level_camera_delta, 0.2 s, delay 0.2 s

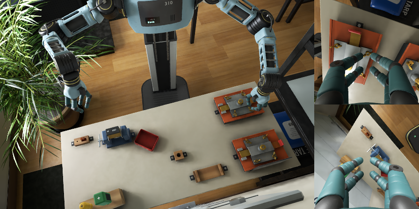R -385 808 395, -9 94 -32, 49 32 81, 14, tips 19 -15 131, 19 15 131, -19 15 131, -19 -15 131. L 429 1033 487, 1 100 -2, 49 -2 -87, 15, tips 19 16 131, 19 -15 131, -19 -15 131, -19 15 131. Base. Camera 1138, -6 90 44, 100 7 0

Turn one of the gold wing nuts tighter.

R500500500500500500501t500500500i500501500m500500500r500500500 L504526496502485500501t500500500i500500500m500500500r500500500 B500500500
